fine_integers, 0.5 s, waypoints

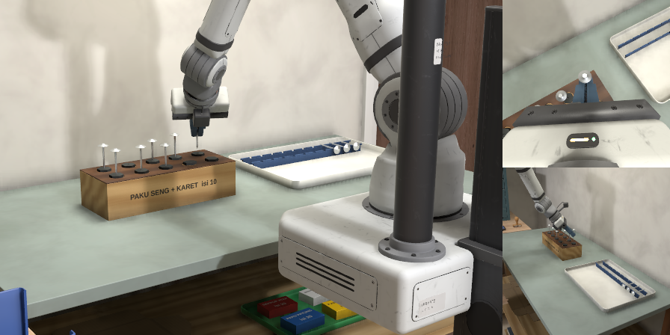R 637 43 129, 63 -31 -71, -44 -90 1, 2. Base. Camera -813 948 506, 78 -56 -26, -58 -81 0
63715,4297,12919,26830,-6202,10950,225,0,0,0

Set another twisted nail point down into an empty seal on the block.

63755,4069,12418,26829,-6212,10956,0,15,0,0
